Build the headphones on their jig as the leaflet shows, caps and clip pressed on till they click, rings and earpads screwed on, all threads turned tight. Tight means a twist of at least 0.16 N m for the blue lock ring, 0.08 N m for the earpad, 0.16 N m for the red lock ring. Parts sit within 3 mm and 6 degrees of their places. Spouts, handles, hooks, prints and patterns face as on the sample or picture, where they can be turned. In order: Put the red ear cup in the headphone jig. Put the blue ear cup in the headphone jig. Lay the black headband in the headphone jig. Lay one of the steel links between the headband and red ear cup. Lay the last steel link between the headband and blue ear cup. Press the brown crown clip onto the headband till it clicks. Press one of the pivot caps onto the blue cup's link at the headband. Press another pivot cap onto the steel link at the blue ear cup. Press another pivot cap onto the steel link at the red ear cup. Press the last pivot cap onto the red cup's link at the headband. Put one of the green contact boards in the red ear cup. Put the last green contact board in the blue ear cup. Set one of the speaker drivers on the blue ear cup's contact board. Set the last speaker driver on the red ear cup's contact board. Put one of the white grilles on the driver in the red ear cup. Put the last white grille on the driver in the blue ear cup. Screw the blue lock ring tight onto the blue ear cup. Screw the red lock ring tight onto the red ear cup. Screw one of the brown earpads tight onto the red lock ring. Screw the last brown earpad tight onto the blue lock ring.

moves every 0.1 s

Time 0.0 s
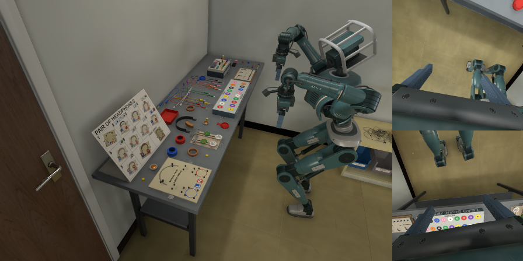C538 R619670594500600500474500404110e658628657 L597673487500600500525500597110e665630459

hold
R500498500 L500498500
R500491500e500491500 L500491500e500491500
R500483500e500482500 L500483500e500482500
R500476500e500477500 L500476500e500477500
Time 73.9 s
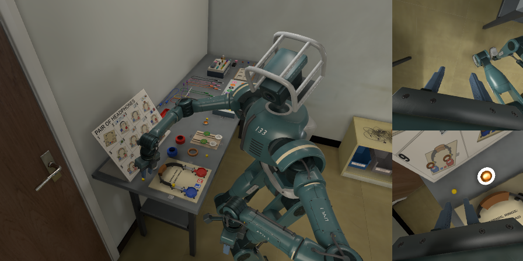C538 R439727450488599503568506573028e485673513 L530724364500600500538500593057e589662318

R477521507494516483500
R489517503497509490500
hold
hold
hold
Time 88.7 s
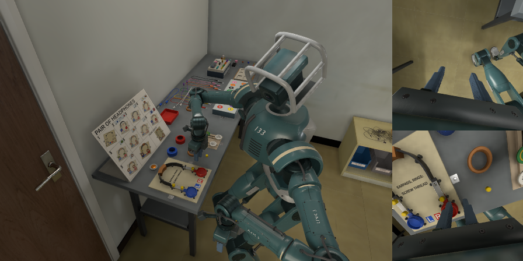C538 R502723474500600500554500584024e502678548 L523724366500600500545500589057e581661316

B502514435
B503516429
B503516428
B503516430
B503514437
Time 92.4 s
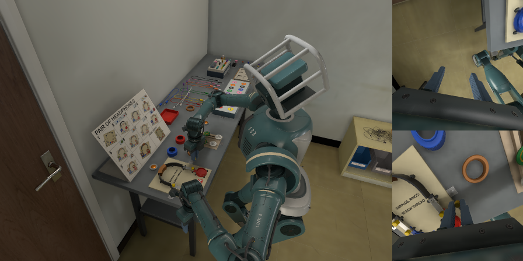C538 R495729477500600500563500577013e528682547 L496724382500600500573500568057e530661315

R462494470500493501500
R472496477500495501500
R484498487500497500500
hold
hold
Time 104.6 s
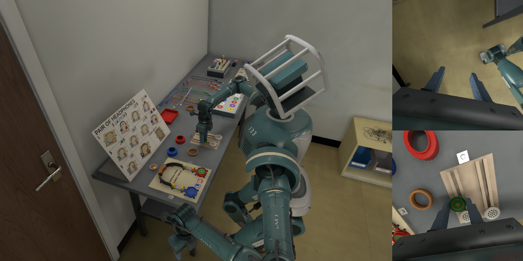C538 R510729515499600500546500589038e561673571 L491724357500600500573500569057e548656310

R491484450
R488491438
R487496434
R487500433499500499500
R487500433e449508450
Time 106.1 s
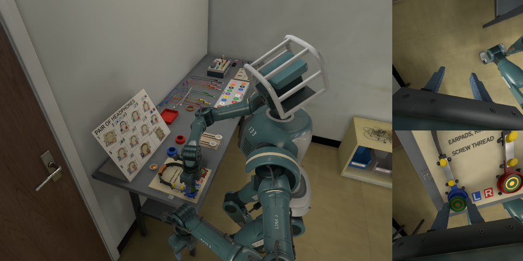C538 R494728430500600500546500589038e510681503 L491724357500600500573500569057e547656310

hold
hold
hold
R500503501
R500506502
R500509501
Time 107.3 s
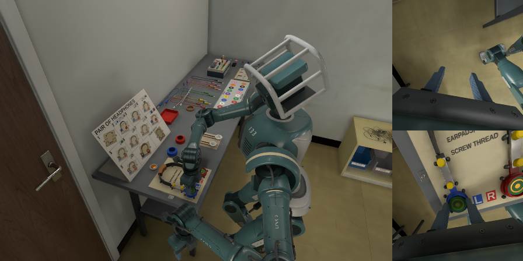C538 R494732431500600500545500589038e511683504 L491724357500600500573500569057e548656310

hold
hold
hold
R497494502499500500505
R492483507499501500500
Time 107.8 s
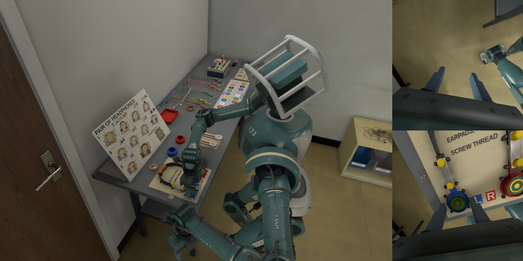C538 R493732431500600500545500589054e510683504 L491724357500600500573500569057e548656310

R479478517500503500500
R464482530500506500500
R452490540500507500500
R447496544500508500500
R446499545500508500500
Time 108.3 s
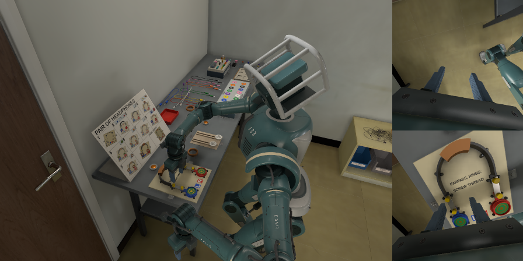C538 R474724447500600500554500584054e510676512 L491724357500600500573500569057e547656310

R446500545500508500500
R448503543500507501500
R451508540500507501500
R461515532500506501500
R474521521500505501500
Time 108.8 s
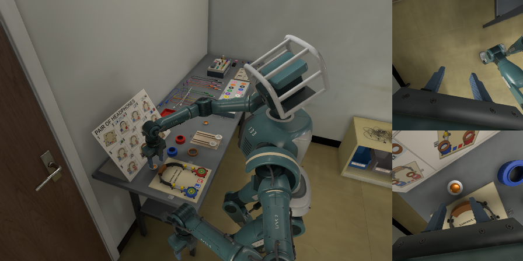C538 R449727468501600499565500576054e509673513 L491724357500600500573500569057e548656310

R486520510501503501500
R494511503
hold
R500500500500500500500
hold
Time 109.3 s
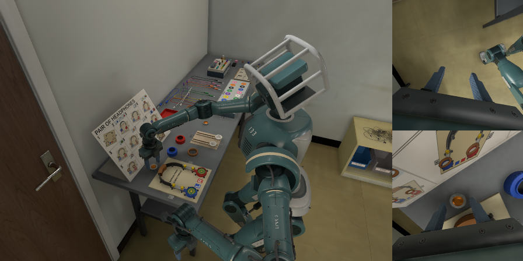C538 R445732471500600500567500575054e509674510 L491724357500600500573500569057e548656310

hold
R500503500
R500506501
R500511501
R500513500500500500480
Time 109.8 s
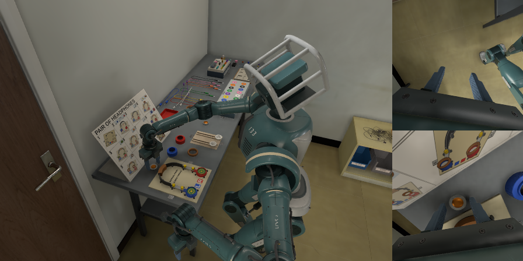C538 R445735471500600500567500575054e509675510 L491724357500600500573500569057e547656310

R501510500
hold
hold
R500498500
R501487499
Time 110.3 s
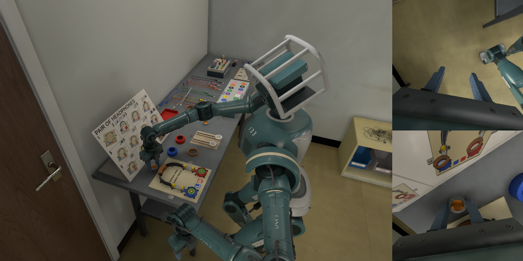C538 R445737471500600500567500575039e509676510 L491724357500600500573500569057e547656310

R504475496500499500493
R515467488500497500504
R527467478500496500500
R538476468500496500500
R544486463500496500500
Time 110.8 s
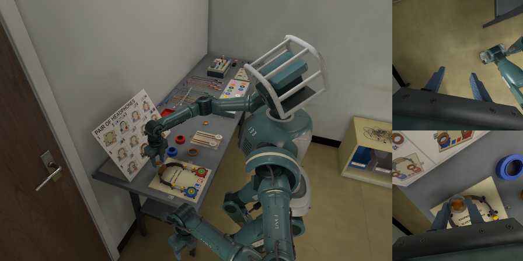C538 R455723463499600500563500578039e509672515 L491724357500600500573500569057e547656310

R548495460500496499500
R549499460500496499500e500511490
R550501459500495499500
R548502460500495499500
R544505463500496499500
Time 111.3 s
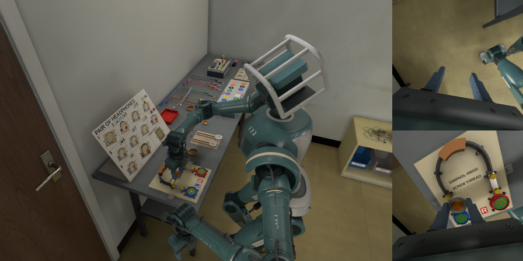C538 R481722442500600500557500582039e509677510 L491724357500600500573500569057e547656310

R538508468500497499500
R529512476500497500500
R519515484
R509511493500499500500
hold
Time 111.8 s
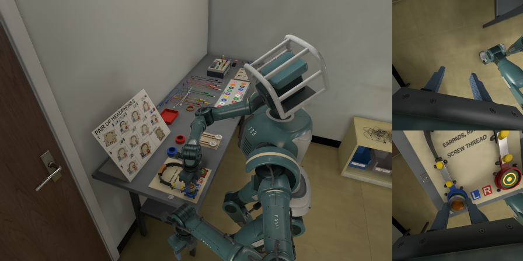C538 R494728431500600501553499585039e510681503 L491724357500600500573500569057e547656310

hold
hold
hold
R499503499
R499506499
R500508500
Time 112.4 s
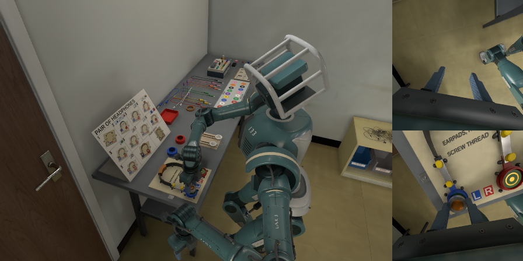C538 R494729431500600501553499585039e510681503 L491724357500600500573500569057e547656310

R500508500
R500507500
R500506500
R500504500
hold
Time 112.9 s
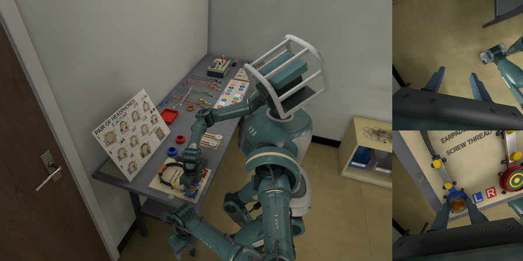C538 R494732431500600501553499585039e511683503 L491724357500600500573500569057e547656310

hold
hold
R500500500500499499511
hold
R500500500500500500500
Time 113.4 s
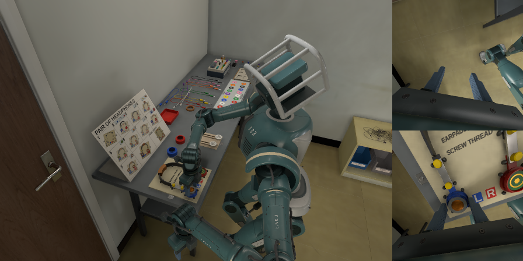C538 R494732431501600501552499585050e511683503 L491724357500600500573500569057e547656310

hold
R501494502
R501483505500499500500
R503478518500496500504
R506483538500491500500
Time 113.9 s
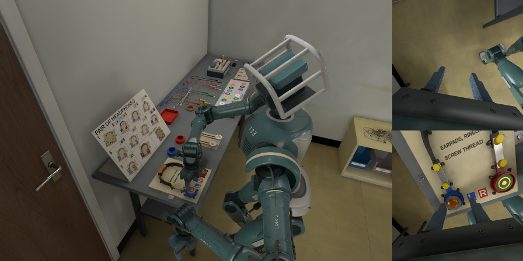C538 R495726436500600501549499587054e510680506 L491724357500600500573500569057e547656310

R508491555500488500500
R509496562500487500500
R510499563500486500500
R510500564500486500500
R510501564501486500500
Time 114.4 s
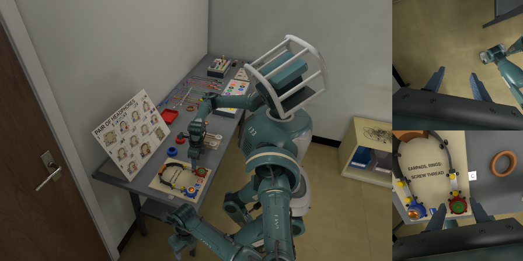C538 R500724468500600500527500596054e519679536 L491724357500600500573500569057e548656310

R510501565501486500500
R510500564501486499500
R510500564500486499500
R511500564500486500500
R511501563501486500500
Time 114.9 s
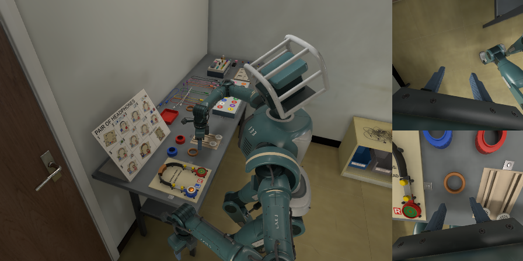C538 R505724502500600500502500600054e543674563 L491724357500600500573500569057e548656310

R510500563501486500500
R510500564500486500500
R510500564500486500500
R510500564501485500500
R510500564501485500500
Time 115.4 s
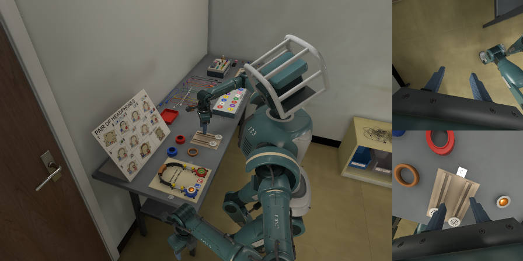C538 R510724535500600500476500597054e571667575 L491724357500600500573500569057e548656310

R510501564500486500500
R509505561500487500500
R508509555501487500500
R507514543501489500500
R505520528501491500500
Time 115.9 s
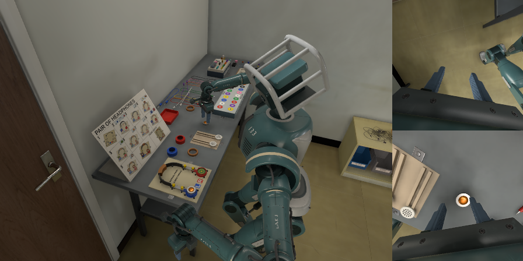C538 R515729562500600500456500590054e587662576 L491724357500600500573500569057e547656310

R502518515500494500500
hold
R500502501
hold
hold
R500502500
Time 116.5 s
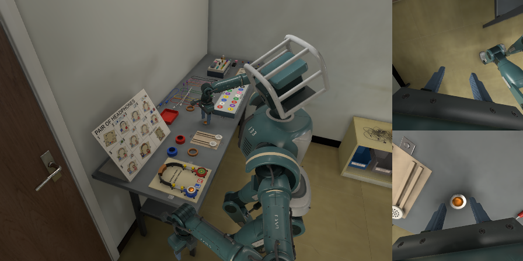C538 R515733565500600500453500588054e587662576 L491724357500600500573500569057e547656310

R500505500
R500510500
R500513500500500500480
R500510500
hold
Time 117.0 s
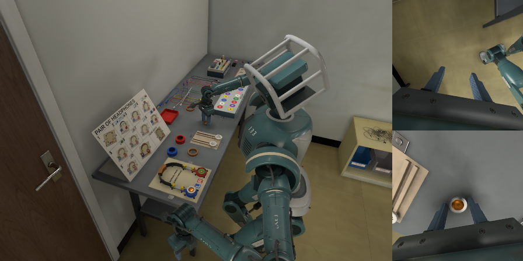C538 R515737565500600500453500588042e586663576 L491724357500600500573500569057e547656310

hold
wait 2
R499498499500500500493
R499491492500500500504
R498485480
R497485463
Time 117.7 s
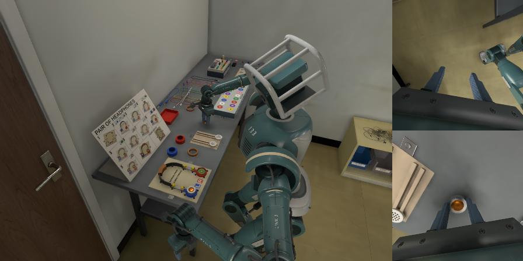C538 R515734561500600500453500588038e586663576 L491724357500600500573500569057e547656310

R495490447
R495494438e473507499
R494496435500500500500
R494497434
R495498433
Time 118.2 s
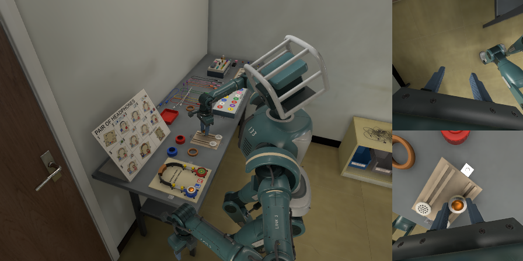C538 R512730530500600501453499588038e571668575 L491724357500600500573500569057e548656310

R495498433
R494497434
R494497434
R494497434
R494498434e444511458
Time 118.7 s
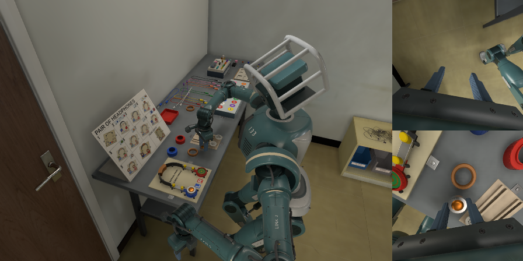C538 R509729495500600501453499588038e543677562 L491724357500600500573500569057e548656310

R494497435
R494497438500500500500
R495498444
R496498455
R498498466
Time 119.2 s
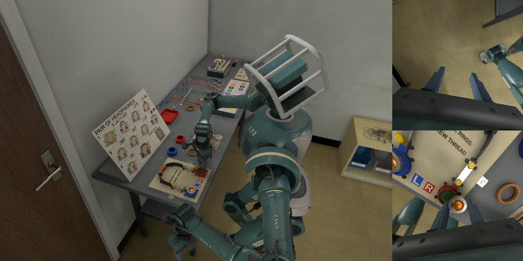C538 R506728465500600501453499588038e521681538 L491724357500600500573500569057e547656310

R499499481
hold
hold
hold
hold
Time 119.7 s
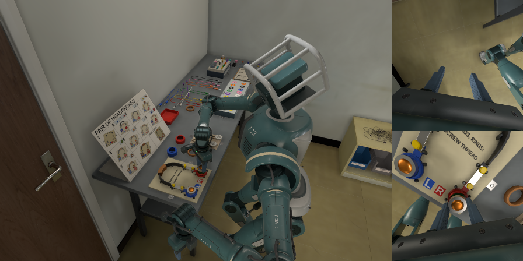C538 R506728461500600501453499588038e519681533 L491724357500600500573500569057e547656310

R500503501
R501506501
R501508501
R500507500499500500500
R500507500
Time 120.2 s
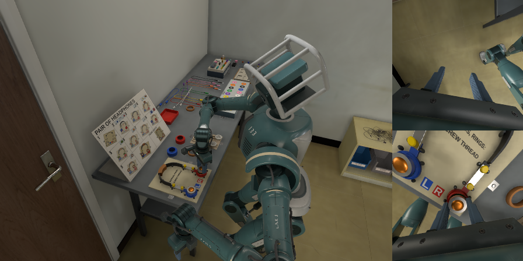C538 R506730461500600500453500588038e519683534 L491724357500600500573500569057e547656310

R500507500
hold
hold
hold
R500500500500500500512
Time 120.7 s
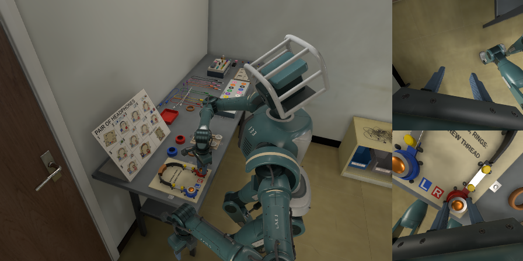C538 R506732461500600500453500588038e520684534 L491724357500600500573500569057e547656310

hold
hold
hold
R501494502
R502482505
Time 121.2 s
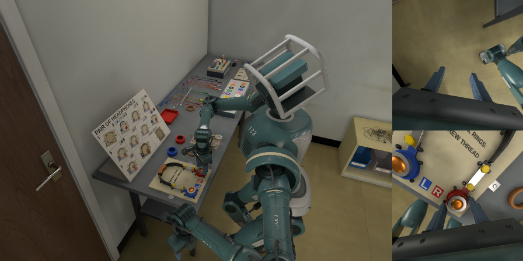C538 R507731461500600500453500588050e520683535 L491724357500600500573500569057e547656310

R507478519500500500504
R515484539
R521492555
R524496561
R525499562
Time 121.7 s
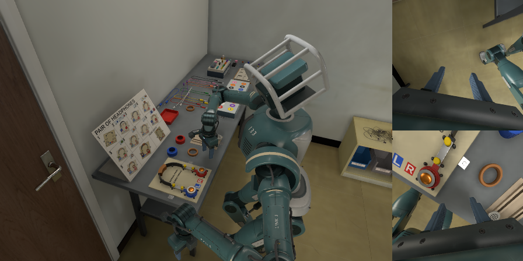C538 R515724485500600500453500588054e533678554 L491724357500600500573500569057e547656310

R525501563
R525501563501500500500
R525501563
R524503560
R521507556
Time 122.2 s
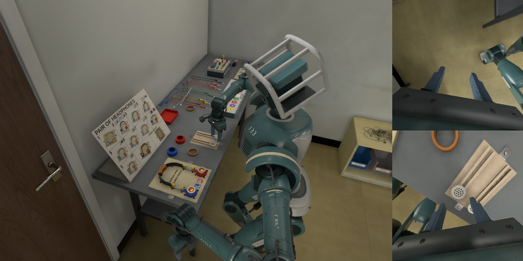C538 R528725517500600500453500588054e571668575 L491724357500600500573500569057e548656310

R517512545
R512518531
R507517517
R502509508
hold
